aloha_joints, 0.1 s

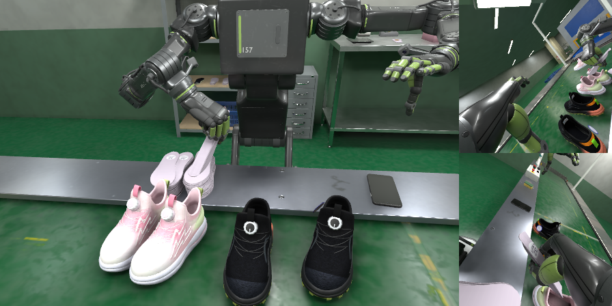R joints 47 33 -39 100 81 -87 -24, 445 -96 176, -15 3 -99, 25 97 -1, 0, tips 18 40 121, 18 51 122, 7 45 62, -10 43 56, -22 41 51. L joints 39 91 -48 110 165 -26 -83, 471 308 295, 45 -44 -77, -54 56 -63, 96, tips 15 36 106, 21 -130 107, 4 -130 108, -13 -131 104, -31 -124 84. Torso joints 442. Camera 1147 40 513, -88 -13 -46, -13 99 -3
[0.673, 1.594, -0.831, 1.917, 2.872, -0.453, -1.442, 1.00, 0.015, 0.036, 0.106, 0.021, -0.130, 0.107, 0.004, -0.130, 0.108, -0.013, -0.131, 0.104, -0.031, -0.124, 0.084, 0.828, 0.570, -0.680, 1.741, 1.416, -1.520, -0.425, 0.00, 0.018, 0.040, 0.121, 0.018, 0.051, 0.122, 0.007, 0.045, 0.062, -0.010, 0.043, 0.056, -0.022, 0.041, 0.051, 0.442]

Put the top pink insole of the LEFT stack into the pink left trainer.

[0.673, 1.594, -0.831, 1.918, 2.872, -0.453, -1.441, 1.00, 0.015, 0.036, 0.106, 0.021, -0.130, 0.107, 0.004, -0.130, 0.108, -0.013, -0.131, 0.104, -0.031, -0.126, 0.084, 0.870, 0.538, -0.669, 1.572, 1.453, -1.539, -0.453, 0.01, 0.018, 0.049, 0.118, 0.019, 0.042, 0.119, 0.007, 0.045, 0.063, -0.010, 0.043, 0.056, -0.021, 0.041, 0.052, 0.442]
